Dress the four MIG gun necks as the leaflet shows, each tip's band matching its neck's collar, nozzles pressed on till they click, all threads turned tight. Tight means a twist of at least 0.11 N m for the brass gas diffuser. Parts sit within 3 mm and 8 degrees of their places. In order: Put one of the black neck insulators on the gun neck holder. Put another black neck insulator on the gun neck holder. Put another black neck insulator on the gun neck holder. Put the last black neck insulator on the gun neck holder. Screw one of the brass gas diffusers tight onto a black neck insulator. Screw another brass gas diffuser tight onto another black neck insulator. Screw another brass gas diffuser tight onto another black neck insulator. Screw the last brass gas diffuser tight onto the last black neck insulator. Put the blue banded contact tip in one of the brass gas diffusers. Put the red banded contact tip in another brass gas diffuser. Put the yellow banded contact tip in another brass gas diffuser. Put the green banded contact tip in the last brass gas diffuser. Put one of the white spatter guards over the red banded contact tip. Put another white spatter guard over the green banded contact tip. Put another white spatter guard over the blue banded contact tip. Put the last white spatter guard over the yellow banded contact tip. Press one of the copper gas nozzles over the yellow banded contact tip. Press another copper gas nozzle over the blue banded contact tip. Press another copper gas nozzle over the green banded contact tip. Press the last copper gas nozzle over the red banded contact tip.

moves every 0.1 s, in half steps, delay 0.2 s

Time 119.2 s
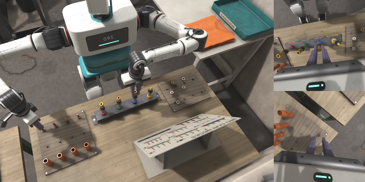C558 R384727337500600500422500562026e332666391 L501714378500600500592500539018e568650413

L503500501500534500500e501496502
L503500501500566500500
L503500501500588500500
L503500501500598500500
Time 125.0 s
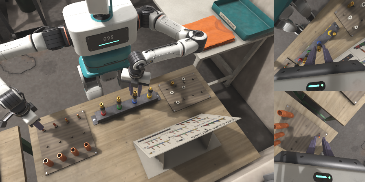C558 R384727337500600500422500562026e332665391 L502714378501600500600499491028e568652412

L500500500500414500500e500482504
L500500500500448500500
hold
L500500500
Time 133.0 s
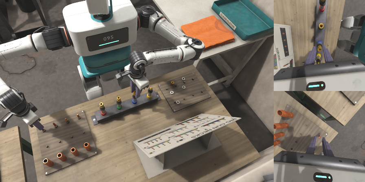C558 R384727337500600500422500562026e332665391 L502714378500600500441500581030e567663411

L500470500e497478499
L500460500500492500503e499458503
L503454503500456500500e501454506
L512452508500418500500e509440520
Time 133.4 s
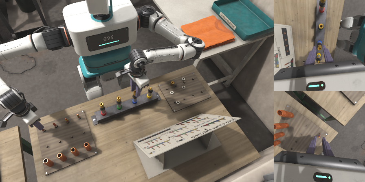C558 R384727337500600500422500562026e332666391 L502710378500600500441500581030e567661410

L525462515500400500500e520442533
L537474523502398499500e527460540
L543494526503398501500e533484544
L546508527500396500500e535492548
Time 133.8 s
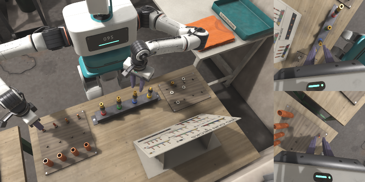C558 R384727337500600500422500562026e332665391 L504701380500600499409500541033e569648415

L544516528500396500500e533496549
L542518529500396500500
L544520528502396499500
L543520526502396499500
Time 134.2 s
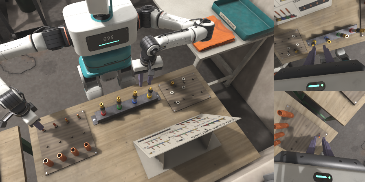C558 R384727337500600500422500562026e332665391 L514701385500600500406500465033e577646425

L543520526502396499500e526500552
L544520528500398500500e523500555
L544522528500398500500e521504554
L544522528502396499500
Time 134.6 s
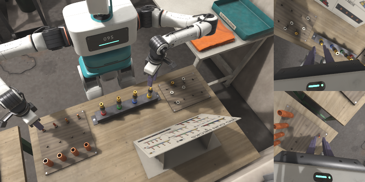C558 R384727337500600500422500562026e332666391 L524706391500600500459500409033e583647436

L543520526502396499500
L543520526502396499500
L544520528500398500500
L544520528500398500500e512514559
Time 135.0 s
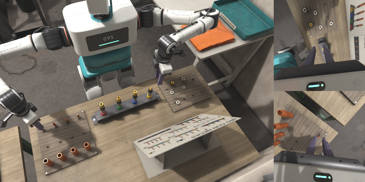C558 R384727337500600500422500562026e332666391 L533710397500600500535500406033e588649448

L543522526502396499500e509512553
L543520526502396499500e506518550
L543522526502398499500
L541524527502398499500
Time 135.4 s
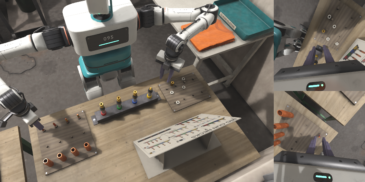C558 R384727337500600500422500562026e332665391 L543715403500600500591500458033e591652461

L540528525500396500500
L537532523500396500500
L531536519502396499500
L524538513502396499500
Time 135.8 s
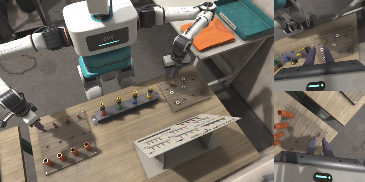C558 R384727337500600500422500562026e332666391 L552720409500600500594500534033e592658473

L515534509499398498500
L507526506499402498500
L501516502500424500500
L499510498500450500500e498492501
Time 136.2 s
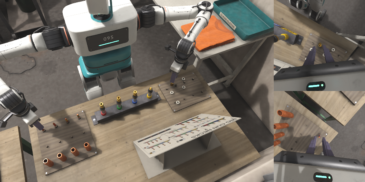C558 R384727337500600500422500562026e332666391 L557728412500600500543500590033e591661479

L499506498500474500500e502496499
L500502500500488500500
L501502502500494500500
hold
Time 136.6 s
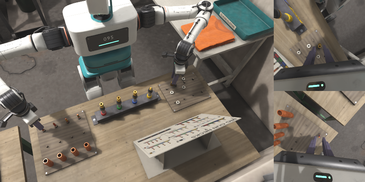C558 R384727337500600500422500562026e332666391 L557731412500600500502500600033e591661479

hold
hold
hold
L500510500
L500522500
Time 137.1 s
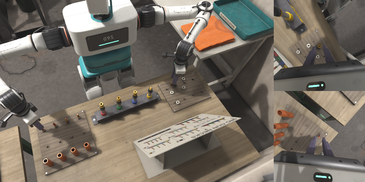C558 R384727337500600500422500562026e332665391 L557731412500600500500500600033e591662479

L501534502
L501540502
L500536500
L500528500
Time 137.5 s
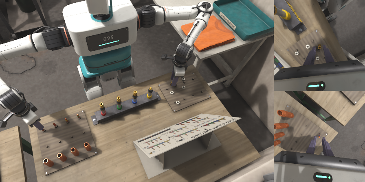C558 R384727337500600500422500562026e332665391 L557736413500600500500500600033e591662479

L500520500
L500512500
L500506500
hold
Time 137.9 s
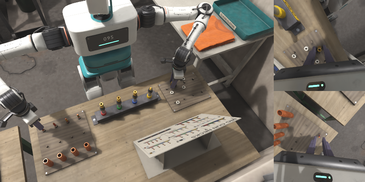C558 R384727337500600500422500562026e332665391 L557742413500600500500500600033e591664479

hold
L500500500500500500467
hold
hold
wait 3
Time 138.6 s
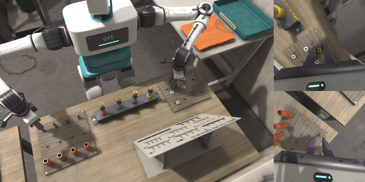C558 R384727337500600500422500562026e332665391 L557743413500600500500500600032e591664479

hold
hold
L500486500
L499468498
L494448496
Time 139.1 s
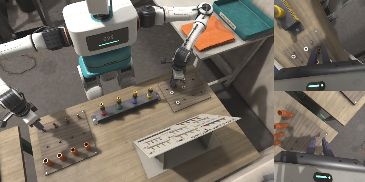C558 R384727337500600500422500562026e332665391 L557742413500600500500500600017e591664479

L487434491
L470424478500494500500e502468462
L451420465500488500500e504458437
L438426456502486499500
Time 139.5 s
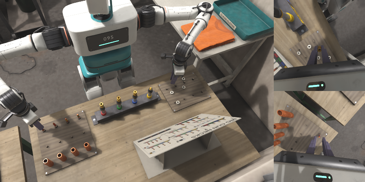C558 R384727337500600500422500562026e332665391 L555730411500600500499500600017e591662478

L430438449501486502500
L427444446499486503500
L425444447499486503500
L428448449500486500500
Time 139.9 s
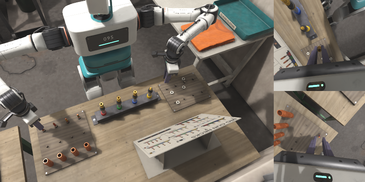C558 R384727337500600500422500562026e332665391 L541715401500600500488500599017e591653460

L436456452500486500500
L447468461498486501500e470466444
L460480470499488503500e475474461
L476496482498490501500
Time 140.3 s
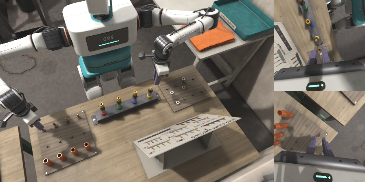C558 R384727337500600500422500562026e332665391 L526704391501600501478500597017e584643440

L490510493500494500500
L497510499500496500500
L500506500
hold
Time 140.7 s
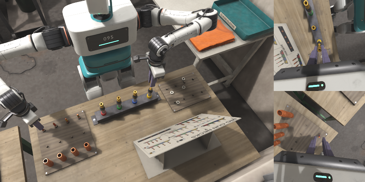C558 R384727337500600500422500562026e332665391 L522704387500600500471500596017e580640434

hold
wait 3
L501512497
L501524497
L500530500
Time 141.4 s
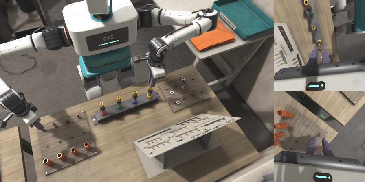C558 R384727337500600500422500562026e332665391 L522704387500600500471500596017e581640434

L500530500
L500526500
L500520500
L500514500
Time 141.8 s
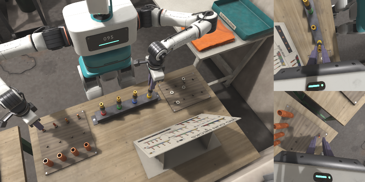C558 R384727337500600500422500562026e332665391 L522710387500600500471500596017e581643433

L500516500
hold
hold
L500504500
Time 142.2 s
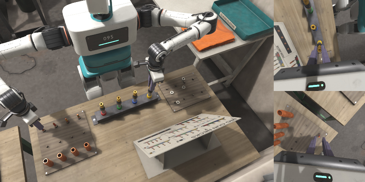C558 R384727337500600500422500562026e332665391 L522712387500600500471500596017e581644433

L500494500
L498494501
hold
L499506503
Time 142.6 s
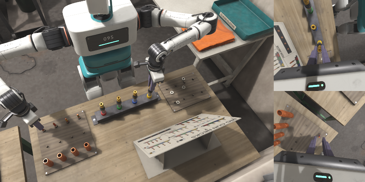C558 R384727337500600500422500562026e332665391 L522712387500600500471500596017e581644433

L500512500
hold
L500502500
hold
